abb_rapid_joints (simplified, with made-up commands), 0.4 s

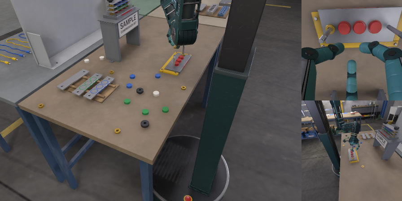R joints 53 -1 109 -37 -91 -117, 217 -289 911, 0 0 -100, 52 85 0, 32, tips 0 -24 153, 21 12 153, -21 12 153. Torso joints 804. Base. Camera -155 763 1442, 35 -68 -65, -89 -45 -2
MoveAbsJ [52.9,-1.2,108.8,-36.6,-90.7,-117.4], v10, fine, tool0;
g_MoveTo 32.1;
Set_thumb [0.0,-24.1,152.5];
Set_index [21.1,12.2,152.6];
Set_middle [-21.3,12.3,152.7];
Set_torso [803.9];
Set_base [0.0,0.0,0.0];

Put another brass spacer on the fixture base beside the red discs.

MoveAbsJ [57.2,14.1,88.0,-33.9,-80.6,-121.9], v300, fine, tool0;
g_MoveTo 31.9;
Set_thumb [0.0,-23.9,152.6];
Set_index [20.7,12.5,152.6];
Set_middle [-21.0,12.7,152.8];
